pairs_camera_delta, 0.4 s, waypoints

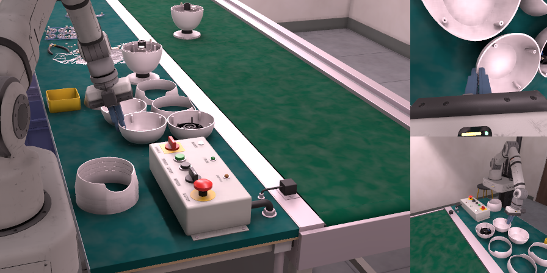R -222 -28 1597, 23 87 44, 97 -25 -1, 2. Camera 1468, 1 -90 -43

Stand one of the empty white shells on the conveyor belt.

position x=-5 y=-58 z=-51 grip=-2
